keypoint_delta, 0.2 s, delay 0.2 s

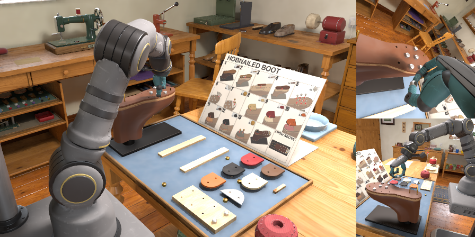R -61 409 1025, 0 100 0, 9 0 100, 3, tips 15 27 90, 16 48 91, 6 37 54. Base. Camera 609, 0 43 90, 100 1 0

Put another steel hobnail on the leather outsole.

R454507594502501507501501498t500503499i500497499m500500500 B500500500
